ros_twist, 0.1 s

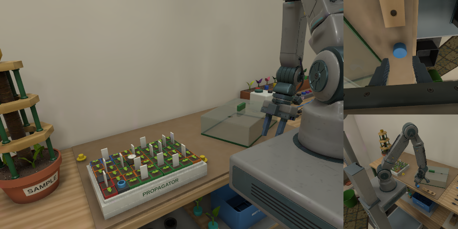R 314 -132 838, 0 33 -94, -100 0 0, 43. Camera -148 527 1206, 83 -45 -34, -50 -86 -7

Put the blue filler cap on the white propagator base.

twist: {linear: {x: 0.009, y: 0.000, z: -0.069}, angular: {x: 0.00, y: 0.00, z: 0.00}}
gripper: {position: 0.043}
